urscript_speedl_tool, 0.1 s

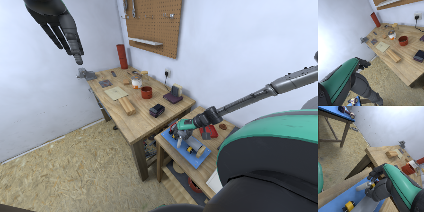R 125 505 354, -2 100 1, -94 -3 35, 25, tips 15 27 125, 24 67 125, 6 67 125, -10 40 66, -22 39 59. L -241 81 344, 0 100 0, 50 0 -87, 96, tips 15 12 123, 21 -106 124, 4 -106 125, -13 -107 122, -28 -104 102. Base. Head -30 38. Camera 625, 0 62 78, 100 0 0

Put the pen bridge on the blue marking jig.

speedl(in_tool([-0.039, -0.043, -0.170, -0.01, -0.01, 0.30]), a=5) # right
rq_move(149) # right
set_thumb([0.000, -0.025, 0.000]) # right
set_index([0.000, 0.030, 0.000]) # right
set_middle([0.000, 0.025, 0.000]) # right
set_ring([0.000, 0.000, 0.000]) # right
set_little([0.000, 0.000, 0.000]) # right
speedl(in_tool([0.000, 0.000, 0.000, 0.00, 0.00, 0.00]), a=5) # left
rq_move(0) # left
set_thumb([0.000, 0.000, 0.000]) # left
set_index([0.000, 0.000, 0.000]) # left
set_middle([0.000, 0.000, 0.000]) # left
set_ring([0.000, 0.000, 0.000]) # left
set_little([0.000, 0.000, 0.000]) # left
set_base([0.000, 0.000, 0.00])
set_head([0.00, 0.00])
